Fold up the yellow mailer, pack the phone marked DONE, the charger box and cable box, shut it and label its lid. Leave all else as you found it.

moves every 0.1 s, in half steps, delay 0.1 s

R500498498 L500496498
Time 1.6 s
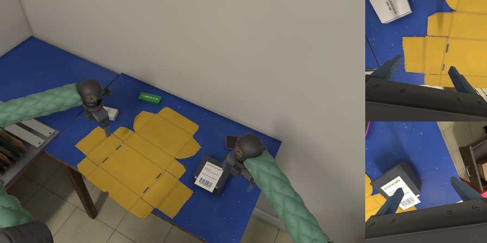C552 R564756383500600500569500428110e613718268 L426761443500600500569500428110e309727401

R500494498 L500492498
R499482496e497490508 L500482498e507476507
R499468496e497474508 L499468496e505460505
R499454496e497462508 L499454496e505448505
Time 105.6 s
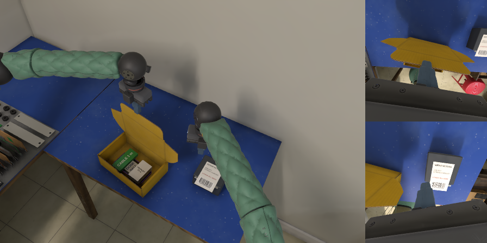C552 R529741403500600500599500486000e562688280 L470714427500600501579500439000e347683444

L471526469
L471536469
L473546471
L476558475e486528501
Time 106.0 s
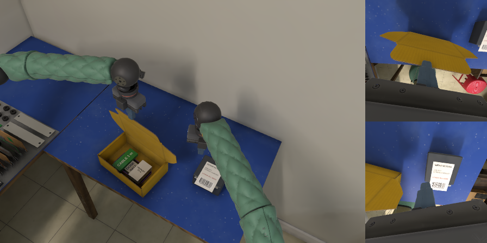C552 R529741403500600500599500486000e562688280 L465716420500600501579500439000e343685444

L480558480
L485550486
L488548491
L493548498
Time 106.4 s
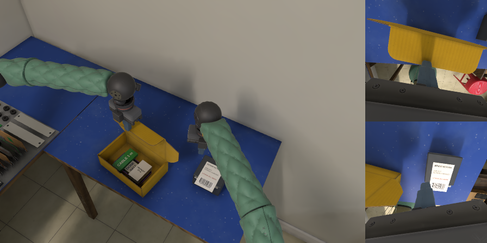C552 R530742404499600500599501486000e562689280 L462727416500600500579500439000e340690444

L501548504
L507546512
L506542515
L478520494500502500500
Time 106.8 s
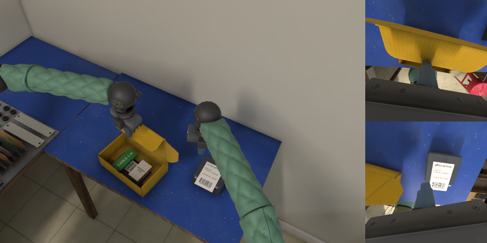C552 R529741403500600500599500486000e562689280 L462737417500600500579500439000e339695444

L442502476500504500500
L420494503500510500500e430500500
L414498545500514500500e416494498
L416498568500516500500
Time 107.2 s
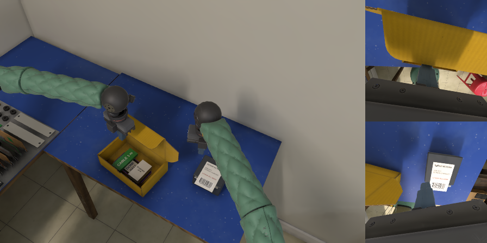C552 R530741403499600500599501486000e562688280 L453739416500600500577500436000e330696444

L423502574498518501500
L435500580500522500500
L446500584500526500500
L462498589500532500500
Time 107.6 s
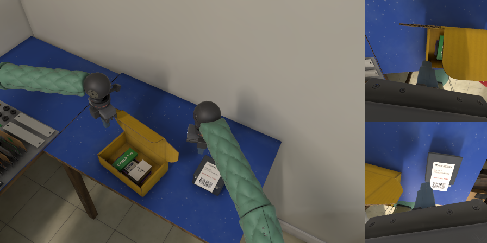C552 R529741403500600500599500486000e562688280 L437740432500600500567500426000e311695442

R495496496 L477500595501534502500e489494498
R471498492 L505502592501532502500e521494504
R448500487 L531502580501526502500e549502508
R437500493 L554504547502520499500e568506511
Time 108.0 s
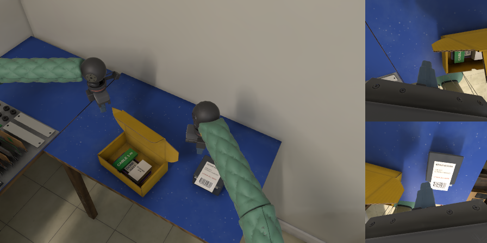C552 R527741403500600500599500486000e562688280 L432741452500600500548500412000e306693441

R437498500 L563502520502514499500
R458498501 L545500503
R486494498
hold
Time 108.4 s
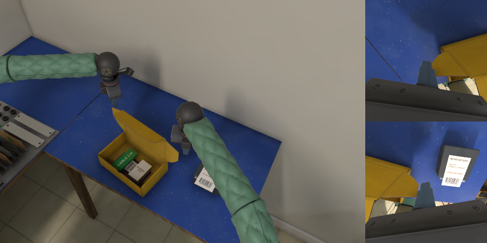C552 R515742403500600500599500486000e560689284 L443742459500600500538500408000e317694443

hold
hold
R500498500 L502498499500502500500
hold
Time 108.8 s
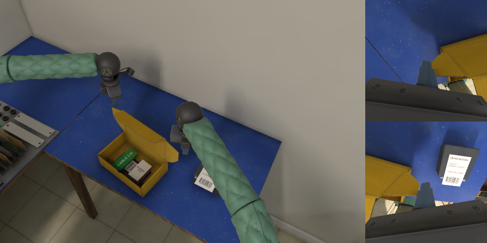C552 R515741402500600500599500486000e560689284 L443742459500600500538500408000e317694443

R500498500
hold
hold
hold
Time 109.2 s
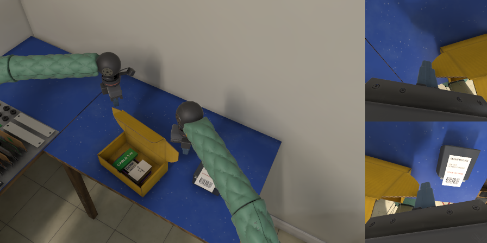C552 R515742403500600500599500486000e560689284 L443742459500600500537500407000e317694443

R484496479 L483496481
R469496463 L468496461500498500500
R467498460 L466498458
R471498469 L473498465
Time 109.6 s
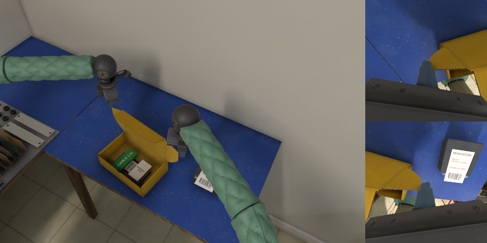C552 R511741398500600500599500486000e561689282 L439742454500600500538500408000e313694443

R480500477500504500500 L484500472500494500500
R482502483500512500500 L490502477500488500500
R482500489500520500500 L495500476500480500500
R477498490498526501500 L498498474498474501500
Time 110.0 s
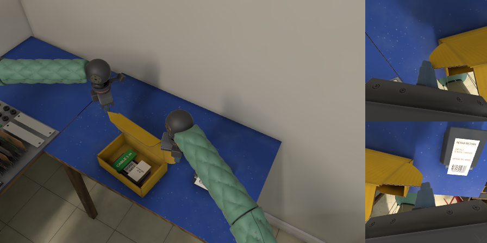C552 R507742394500600500598500480000e562689279 L435742449500600501544501410000e309695442

R468498491499530506500 L502496466496470501500
R461496495500530507500e495506516 L505496461493470498500e516508501
R467498500500526510500 L510498467489474496500e516510501
R476502505498522514500 L511502479485478496500e518512501
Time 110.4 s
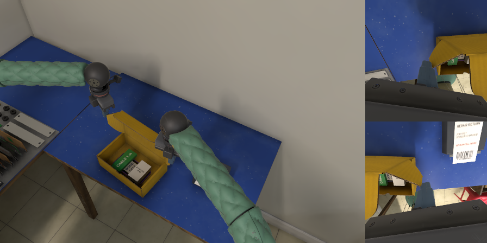C552 R501741392497600499592502460000e562690280 L435741443500600498562499421000e309695442

R483506508499518516500 L512506483485482496500
R486506508501518517500 L514506485483482498500
R485504504496518518500 L512504483482482499500
R482504503493518520500 L514504482480482500500
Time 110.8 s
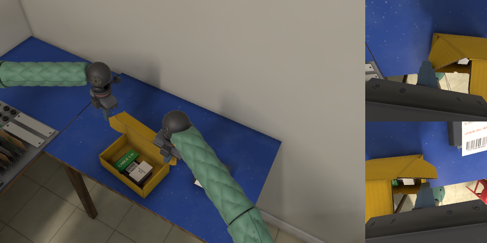C552 R498743394486599499585512448000e561692280 L437743440502599486572489431000e310697442

R480504507494518522500 L514504482478482501500
R482508509494516522500 L515508481477482503500
R472518513495512526500 L523516475472486499500
R469524519497508530500 L528526471471492495500
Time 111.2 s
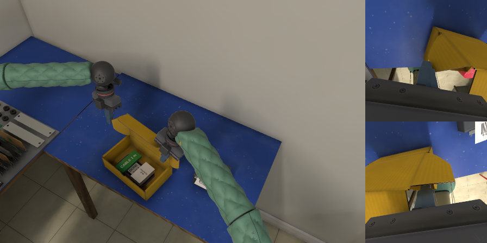C552 R494745396470595497575521437000e561697281 L440745437504596471580480444000e312701442

R474532509500504520500 L517532477481496495500
R486532498504502505500 L505532486495498494500
R490524490510500493500 L493526488508500491500
R490526487513500490500 L492518489516500488500
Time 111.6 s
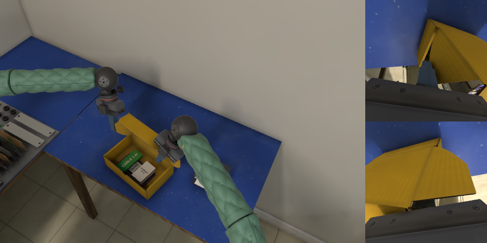C552 R490750398460592500570530435000e560704281 L443752433509592461581470449000e313707441

R494522489510500493500 L495510494511500492500
hold
hold
hold
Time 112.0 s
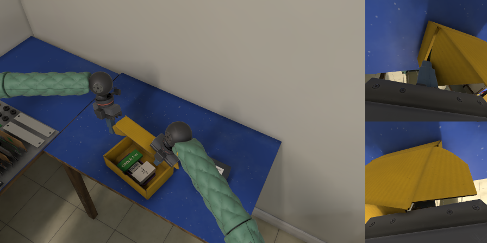C552 R488752396465594506572531438000e561704278 L442754432513593467579470447000e309709440

hold
hold
R523518487503502498500 L528504491508502494500e526500505
R544526479510504490500e509504466 L552512488516506488500
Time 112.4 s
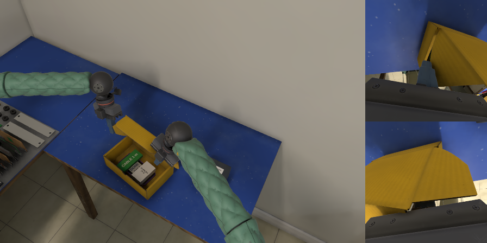C552 R489752397466594507572531438000e561704278 L443754432514593467579470447000e309709440

R535534476515504486500e510506460 L539516485521504484500
R511538482518504487500e505510471 L510520487522502483500
R494542485519502486500e501520479 L492526489524500482500
R495546486521502484500 L490528490526500481500
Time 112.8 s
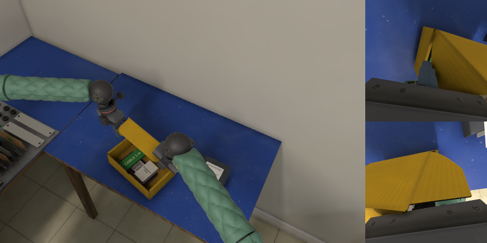C552 R494755394478595522575531441000e563703270 L449758430524595481574469440000e310709440

R496548488521500484500 L494528492526500481500
R503548490521500484500 L496528495525500481500
R505554486521502484500 L494526502525500481500
R506540485521502484500 L485514504524502482500
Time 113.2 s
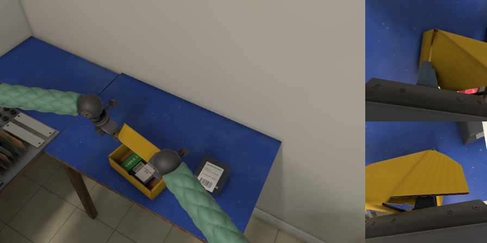C552 R493761392492592539579530447000e564706264 L447764429538592499569471434000e302712438

R503536485513500490500 L462480503518510494500
R500528490505500496500 L445442507512522509500
R498516494 L451426505511540522500
R498512497500500500500 L466428495515558526500e516446515
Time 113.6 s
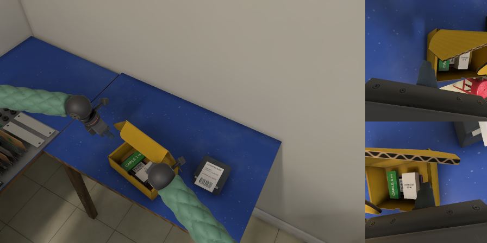C552 R494767390499588547581529449000e564710259 L439758431540592505560478423000e292710435

L477428493516568528500e532444519
L483432491516568528540
R499508496 L496440485515570526540
L512450476514570525540
